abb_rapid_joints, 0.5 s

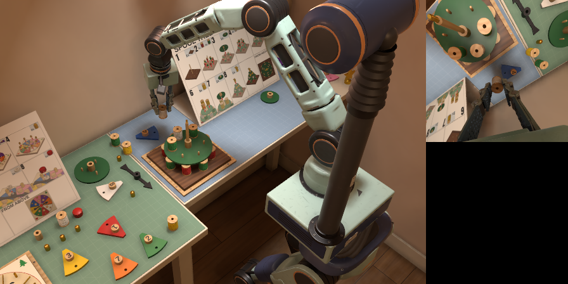R joints -8 37 13 87 -18 50 48, 601 143 133, 15 -5 -99, 34 94 0, 29. Torso joints 334. Base. Camera -401 780 1125, 54 -46 -70, -65 -76 0
MoveAbsJ [-7.7,37.4,13.0,87.2,-17.6,50.1,48.2], vmax, fine, tool0;
g_MoveTo 29.0;
Set_torso [333.8];
Set_base [0.0,0.0,0.0];

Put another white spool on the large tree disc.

MoveAbsJ [-13.9,21.1,17.3,104.9,-16.6,50.4,58.8], vmax, fine, tool0;
g_MoveTo 23.2;
Set_torso [332.9];
